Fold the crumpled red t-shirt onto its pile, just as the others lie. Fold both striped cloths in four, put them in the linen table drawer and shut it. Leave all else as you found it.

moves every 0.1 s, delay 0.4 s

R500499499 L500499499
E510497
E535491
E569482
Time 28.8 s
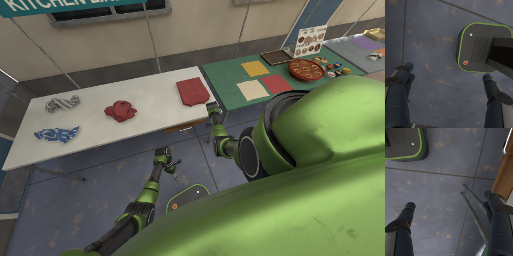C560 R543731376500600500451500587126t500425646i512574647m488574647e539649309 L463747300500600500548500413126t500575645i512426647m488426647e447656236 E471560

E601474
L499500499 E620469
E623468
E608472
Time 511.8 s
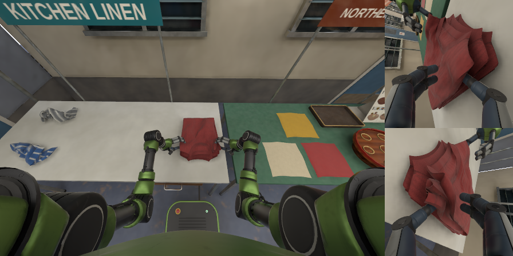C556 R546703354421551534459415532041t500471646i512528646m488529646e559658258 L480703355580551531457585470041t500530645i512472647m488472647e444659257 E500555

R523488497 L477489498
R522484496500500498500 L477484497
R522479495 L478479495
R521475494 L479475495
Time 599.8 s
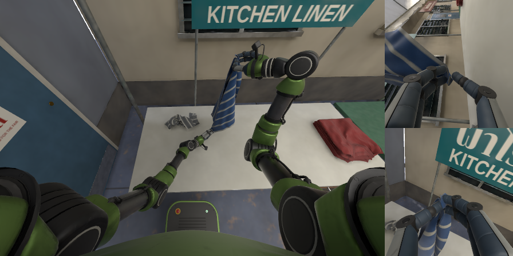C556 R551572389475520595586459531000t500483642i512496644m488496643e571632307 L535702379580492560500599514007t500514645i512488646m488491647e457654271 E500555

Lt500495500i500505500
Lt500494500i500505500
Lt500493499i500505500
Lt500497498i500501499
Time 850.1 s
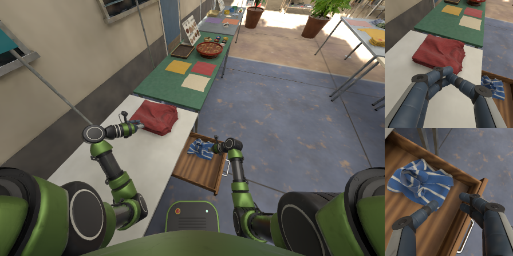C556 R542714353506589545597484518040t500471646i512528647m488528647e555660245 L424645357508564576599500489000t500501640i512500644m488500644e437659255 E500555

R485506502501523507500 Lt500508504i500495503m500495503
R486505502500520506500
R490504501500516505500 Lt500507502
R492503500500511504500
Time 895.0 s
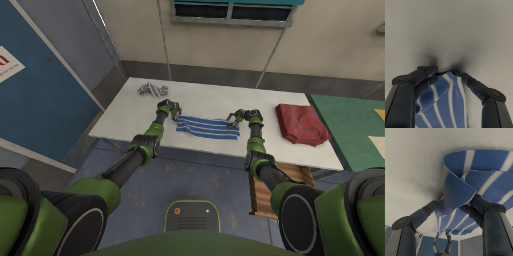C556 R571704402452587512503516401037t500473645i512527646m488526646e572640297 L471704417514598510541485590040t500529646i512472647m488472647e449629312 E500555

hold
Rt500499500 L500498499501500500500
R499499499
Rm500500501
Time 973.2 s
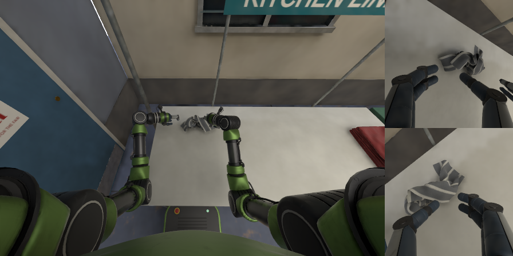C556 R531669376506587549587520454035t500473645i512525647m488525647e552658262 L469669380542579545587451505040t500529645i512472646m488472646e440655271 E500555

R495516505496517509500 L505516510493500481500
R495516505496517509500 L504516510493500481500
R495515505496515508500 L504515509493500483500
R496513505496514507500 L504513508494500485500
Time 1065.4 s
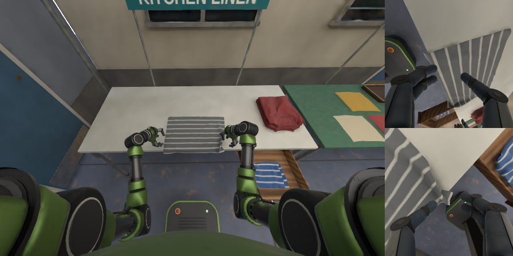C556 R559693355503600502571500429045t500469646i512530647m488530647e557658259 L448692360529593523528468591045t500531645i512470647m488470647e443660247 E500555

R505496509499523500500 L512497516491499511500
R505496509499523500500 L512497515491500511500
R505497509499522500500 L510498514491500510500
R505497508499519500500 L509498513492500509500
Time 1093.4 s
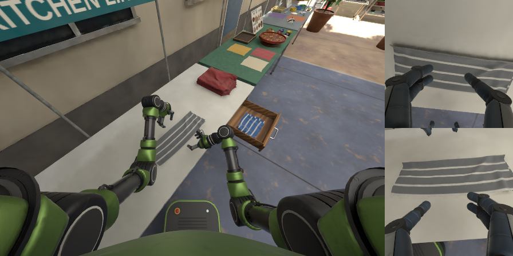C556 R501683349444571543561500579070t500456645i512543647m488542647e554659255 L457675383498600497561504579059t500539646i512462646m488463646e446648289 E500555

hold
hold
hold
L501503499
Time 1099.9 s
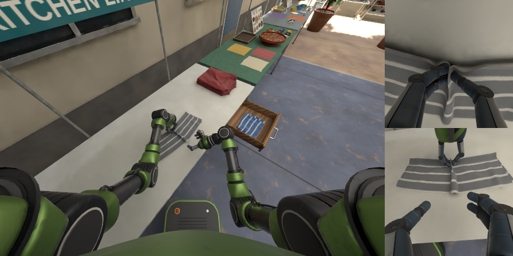C556 R501684350443569544561500579070t500456645i512543647m488542647e553659254 L461705385498600497564504576000t500510645i512493646m488493646e446648287 E500555

R507522498508502509500 L500476500
R506519498507502508500 L500479499
R505515498506501506500 L500483499
R504511498504501505500 L500488499
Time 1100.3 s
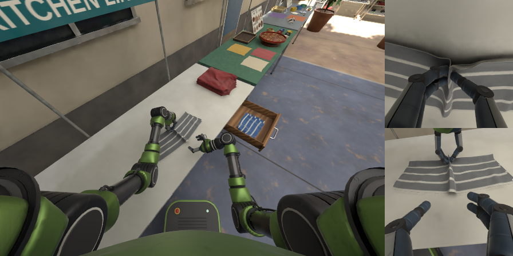C556 R503690349438560550563500578070t500456645i512543647m488542647e554659249 L461699385498600497564504576000t500510645i512493646m488493646e446648287 E500555

hold
hold
hold
hold
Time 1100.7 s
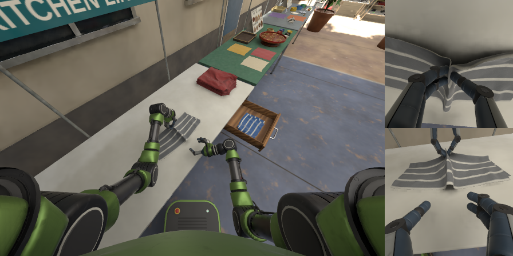C556 R505696349433550556564500577070t500456645i512543647m488542647e554660245 L461692385498600497564504576000t500510645i512493646m488493646e446648288 E500555

L500499499
R499500499
R497500502500500499500
R493500505499500498500
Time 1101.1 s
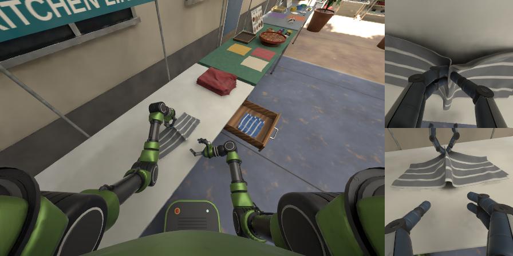C556 R505698349433547557565500576070t500456645i512543647m488542647e554660245 L461691385498600497564504576000t500510645i512493646m488493646e446648288 E500555

R487501511497500497500
R480502516496500495500
R474503522495500494500
R470503526494500492500
R469503526493500492500
R471503524494500493500
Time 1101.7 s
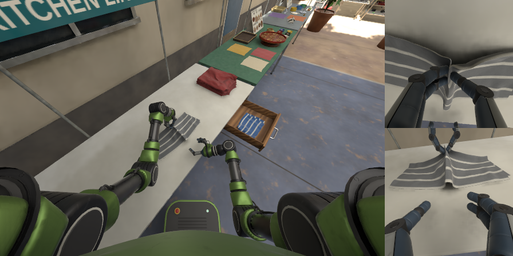C556 R504698351433549556565500576070t500456645i512543647m488542647e554660247 L461690386498600497564504576000t500510645i512493646m488493646e446648289 E500555

R475504520495500494500
R479504517496500495500
R483505514497500496500
R485504512497500497500
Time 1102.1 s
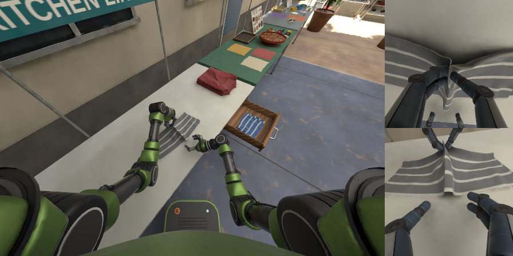C556 R495699358437557553565500576070t500456645i512543647m488542647e553659257 L461691385498600497564504576000t500510645i512493646m488493646e446648288 E500555

R487504510498500497500
R489504508498500497500
R491503506
R494502504
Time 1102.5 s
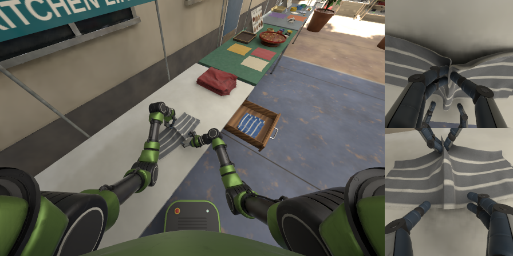C556 R488701364441563550564500576070t500456645i512543647m488542647e550657265 L461691385498600497564504576000t500510645i512493646m488493646e447648288 E500555

hold
R499500501
hold
hold
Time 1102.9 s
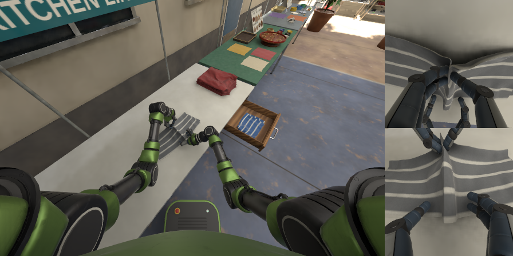C556 R484703367443566548565500576070t500456645i512543647m488542647e548655270 L461691385498600497564504576000t500510645i512493646m488493646e447648288 E500555

hold
hold
Rt500504500i500496500m500496500
Rt500505500i500495500m500495500
Rt500505500i500495500m500495500
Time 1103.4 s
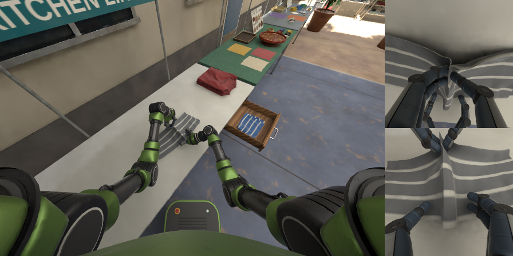C556 R483703368443567548565500576070t500456645i512543647m488542647e547655271 L461691385498600497564504576000t500510645i512493646m488493646e447648288 E500555

Rt500505500i500495500m500495500
Rt500505500i500495500m500495500
Rt500505500i500495500m500495500
Rt500505500i500495500m500495500
Rt500505500i500495500m500495500
Rt500505500i500495500m500495500
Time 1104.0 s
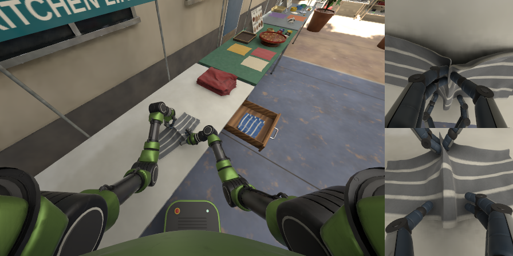C556 R483703368443567548565500576059t500462645i512537647m488537647e547655271 L461691385498600497564504576000t500510645i512493646m488493646e447648288 E500555

Rt500505500i500495500m500495500
Rt500505500i500495500m500495500
Rt500505500i500495500m500495500
Rt500505500i500495500m500495500
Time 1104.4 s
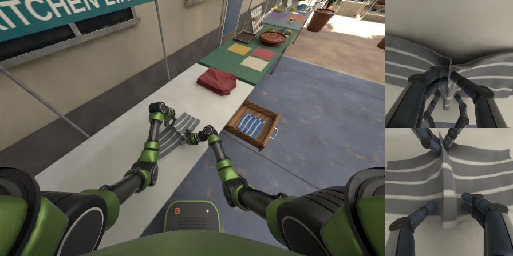C556 R483703368443567548565500576047t500468646i512532647m488531647e547655271 L461691385498600497564504576000t500510645i512493646m488493646e447648288 E500555

Rt500505500i500495500m500495500
R500499499t500505500i500495500m500494500
Rt500505500i500495500m500495500
Rt500505500i500495500m500494500
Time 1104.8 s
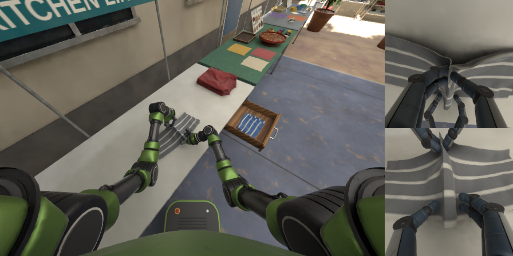C556 R483703368443567548565500576035t500474646i512526647m488526647e547655271 L461691385498600497564504576000t500510645i512493646m488493646e447648288 E500555

Rt500505500i500495500m500494500
Rt500505500i500495500m500494500
Rt500505500i500495500m500494500
Rt500505500i500495500m500494500
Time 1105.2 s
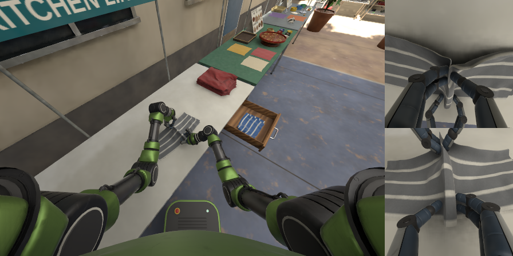C556 R483703368443567548565500576023t500480646i512520647m488519647e547655271 L461691385498600497564504576000t500510645i512493646m488493646e447648288 E500555

Rt500505500i500495500m500494500
Rt500505500i500495500m500494500
Rt500506500i500494500m500493500
Rt500506500i500494500m500493499
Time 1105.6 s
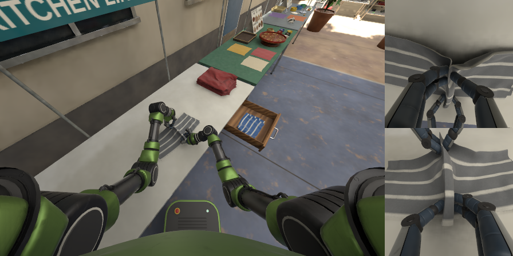C556 R483703368443567548565500576011t500486646i512514647m488513647e547655271 L461691385498600497564504576000t500510645i512493646m488493646e447648288 E500555

Rt500502499i500493499m500492498
Ri500492499m500495498
Rt500506497i500496498m500494497
Rt500519492i500488494m500486493
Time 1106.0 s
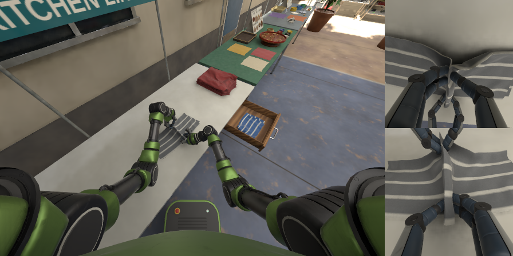C556 R483703368443567548565500576003t500489647i512510647m488508648e547655271 L461691385498600497564504576000t500510645i512493646m488493646e447648288 E500555

Rt500530483i500480488m500477487
Rt500537476i500473484m500470483
hold
hold
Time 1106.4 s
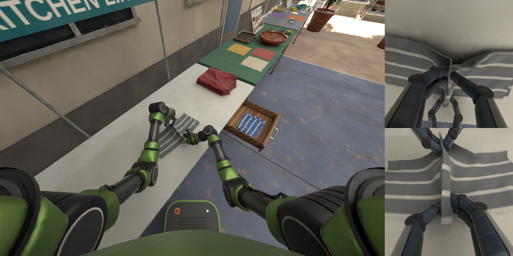C556 R483703368443567548565500576002t500488647i512507648m488507648e547655271 L461691385498600497564504576000t500510645i512493646m488493646e447648288 E500555

hold
R500498499499500499500m500471483 L500498499
R500496499498500498500
R500492499497500497500 L500496499500500499500
R501489498496500496500 L500495499
R501485498495500494500 L500493499499500498500
R501483498494500493500 L501492499
R501482499494500492500 L501492499498500498500
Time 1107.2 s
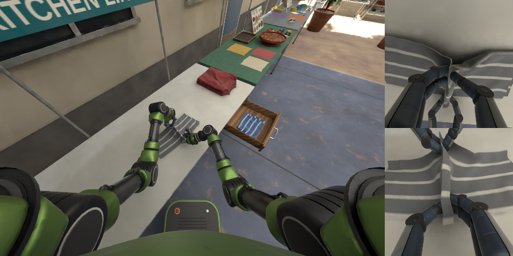C556 R483703368444568547565500576000t500490646i512506647m488507648e547655271 L461690385498600497564504576000t500510645i512493646m488493646e447648288 E500555

R501481499493500492500 L501492499498500498500
R501481498493500492500 L500492499498500498500
R501481498493500492500 L500492500498500498500
R501481498493500492500 L500491500
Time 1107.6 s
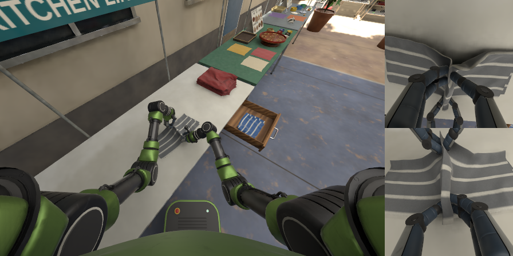C556 R484699368448574544565500576000t500490646i512506647m488507648e546654273 L461688385499600496564504576000t500510645i512493646m488493646e446648289 E500555

R501481498493500492500 L500491499499500498500
R502482498494500492500 L501492499499500498500
R502484498495500493500 L501493499499500498500
R501487498496500495500 L501495499
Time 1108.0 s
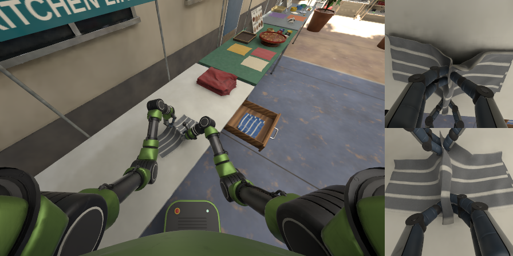C556 R484693367455581538565500576000t500490646i512506647m488507648e545653276 L462686385502600493565504576000t500510645i512493646m488493646e446647290 E500555

R501491498497500496500 L500496499499500499500
R500494499498500498500
hold
hold
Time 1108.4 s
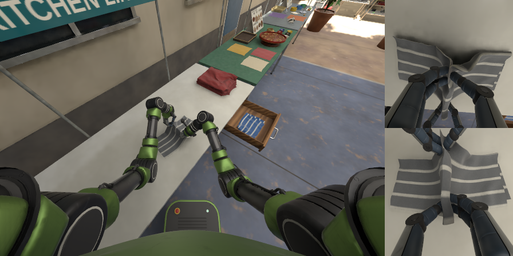C556 R485688367462587532565500576000t500490646i512506647m488507648e543651280 L462684385503600492565504576000t500510645i512493646m488493646e446646291 E500555

L501499499
hold
hold
hold
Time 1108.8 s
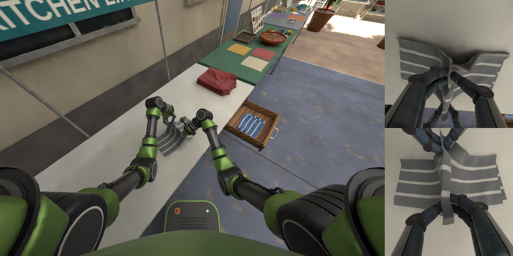C556 R485686367464588530565500576000t500490646i512506647m488507648e542650281 L462683385504600491565504576000t500510645i512493646m488493646e446646292 E500555

hold
R501500499
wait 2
R501498499 L500498499
R501493499e500494502 L500493499e500493501
R501487499e500487502 L500487499e500487501
R500479499e500479502 L500479499e500479502
R500472499e500474502 L500472499e500474502
R500465499e499471503 L500465499e500471503
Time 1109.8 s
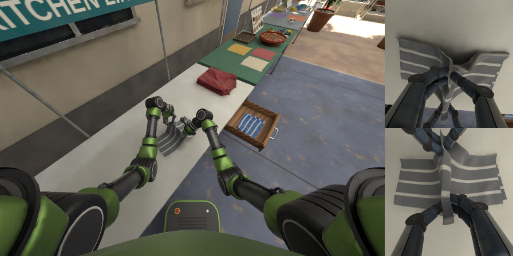C556 R485686367464588530565500576000t500490646i512506647m488507648e542650281 L462683385504600491565504576000t500510645i512493646m488493646e446646292 E500555

R500466499e499470503 L501466499e500470503
R501468499e500470502 L501468499e500470502
R501470499e500470502 L501471499e500470502
R501470499e500470502 L500471499e500470502
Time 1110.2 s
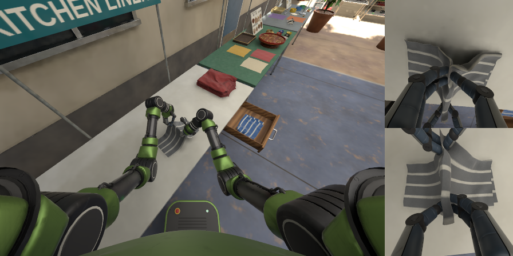C556 R485686366464588530565500576000t500490646i512506647m488507648e542651281 L462683385504600491565504576000t500510645i512493646m488493646e446647292 E500555

R500470499e500470502 L500470499e500470502
R500470499e500470502 L500470498e500470501
R500471499e500470502 L500470498e500470501
R500471499e500470502 L500471498i500525486e500470501
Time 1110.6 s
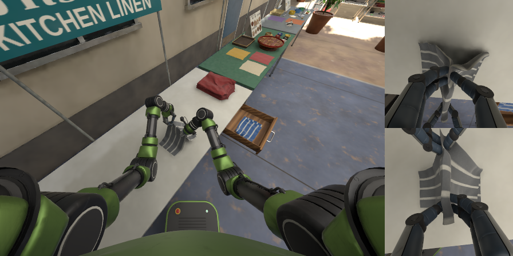C556 R485685367464588530565500576000t500490646i512506647m488507648e542651282 L462682385504600491565504576000t500510645i512493646m488493646e446647292 E500555

R500471499e500470502 L501470499e500470502
R501470499e500470502 L501470499e500470502
R501470499e500470502 L501470499e500470502
R501470499e500470502 L500471499e500470502
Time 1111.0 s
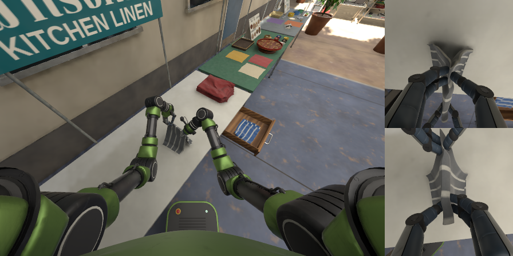C556 R485685367464588530565500576000t500490646i512506647m488507648e542651282 L462682385504600491565504576000t500510645i512493646m488493646e446647292 E500555

R500472498e500471501 L500472499e500470502
R500476498e500471501 L500476499e500471501
R500483498e500477501 L500482499e500477501
hold
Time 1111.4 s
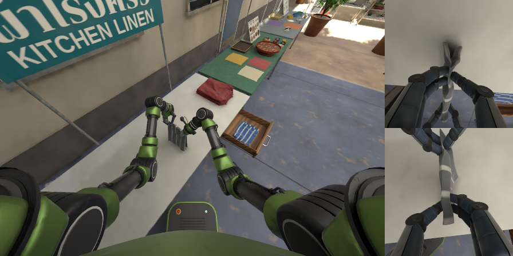C556 R485685367464588530565500576000t500490646i512506647m488507648e542651282 L462682385504600491565504576000t500510645i512493646m488493646e446647292 E500555

hold
hold
hold
hold
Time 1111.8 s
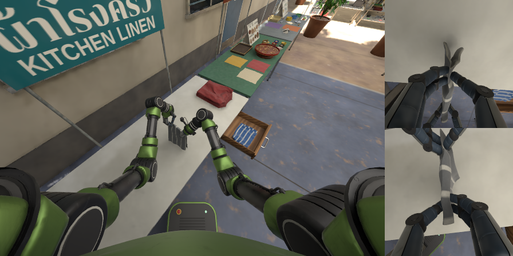C556 R485686366464588530565500576000t500490646i512506647m488507648e542651281 L462683385504600491565504576000t500510645i512493646m488493646e446646292 E500555

hold
hold
hold
hold
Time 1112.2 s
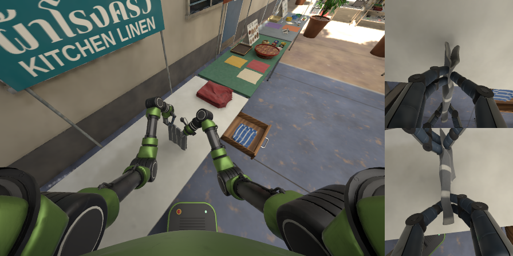C556 R485686366464588530565500576000t500490646i512506647m488507648e542650281 L462683385504600491565504576000t500510645i512493646m488493646e446646292 E500555

hold
hold
hold
hold
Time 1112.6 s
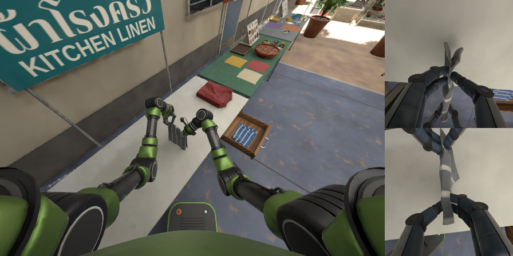C556 R485686366464588530565500576000t500490646i512506647m488507648e542650281 L462683385504600491565504576000t500510645i512493646m488493646e446646292 E500555

B501498500
B502493500
B505487501
R503499500 B507481501
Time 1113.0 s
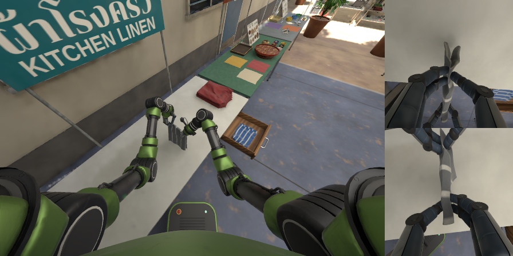C556 R485686366464588530565500576000t500490646i512506647m488507648e542650281 L462683385504600491565504576000t500510645i512493646m488493646e446646292 E500555

B510474501
B512468502
L503499499 B514463502
B516458502
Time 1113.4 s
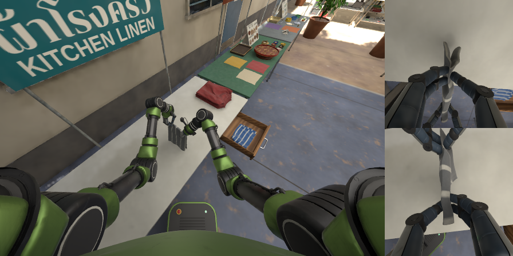C556 R486686367464588530565500576000t500490646i512506647m488507648e543650281 L462683386505600492565504576000t500510645i512493646m488493646e446646292 E500555

B518453502
B520448503
B521444503
B523441503
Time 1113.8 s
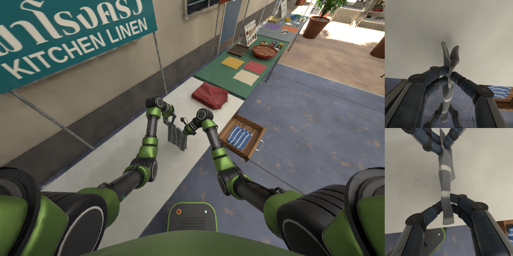C556 R485686367464588530565500576000t500490646i512506647m488507648e540650281 L462683385504600491565504576000t500510645i512493646m488493646e444646291 E500555

B524438503
B525435503
B525433503
B526432503
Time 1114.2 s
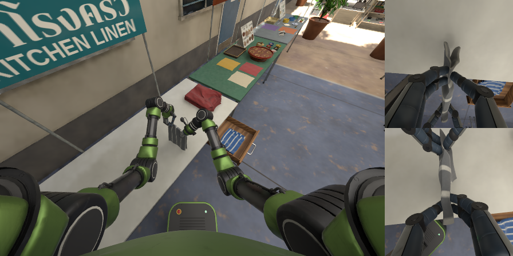C556 R485686367464588530565500576000t500490646i512506647m488507648e540650280 L462683385504600491565504576000t500510645i512493646m488493646e443646291 E500555

B526431503
B526431504
B526431504
B526432503
